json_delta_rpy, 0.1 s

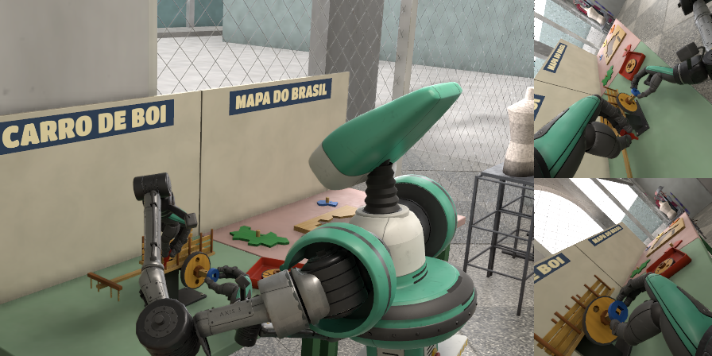R 499 -105 107, 99 -17 0, -16 -98 14, 31, tips 17 24 124, 24 70 125, 6 70 125, -10 43 56, -22 42 51. L 519 59 225, 34 -6 -94, 9 100 -3, 2, tips 14 -38 124, 23 -52 125, 6 -58 125, -10 -43 56, -22 -42 51. Camera -372 1251 817, 46 -85 -27, -87 -49 4

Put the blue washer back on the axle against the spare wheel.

{"right": {"grip": 0.16}, "left": {"grip": 0.00}}
